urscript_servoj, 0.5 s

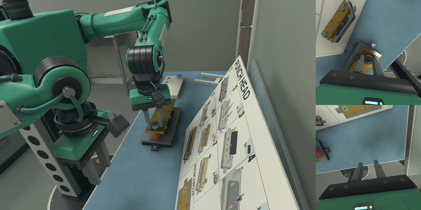R joints 93 71 -87 120 94 -95 -131, 477 -362 133, -1 -1 -100, -1 -100 1, 35. L joints 96 0 -99 86 96 -82 17, 527 -133 80, 0 0 -100, -92 -39 0, 26. Torso joints 603. Base. Camera 708 -582 454, -29 79 -54, 96 26 -13
servoj([1.6203, 1.2470, -1.5121, 2.0965, 1.6334, -1.6621, -2.2779]) # right
rq_move(175) # right
servoj([1.6715, 0.0049, -1.7195, 1.4968, 1.6811, -1.4302, 0.3048]) # left
rq_move(195) # left
set_torso([0.603])
set_base([0.000, 0.000, 0.0000])

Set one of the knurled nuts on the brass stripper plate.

servoj([1.6144, 1.2481, -1.5161, 2.0980, 1.6269, -1.6544, -2.2781]) # right
servoj([1.6412, 0.0045, -1.6945, 1.4947, 1.6415, -1.4559, -0.8871]) # left
rq_move(216) # left
set_torso([0.607])
set_base([0.000, 0.000, 0.0002])
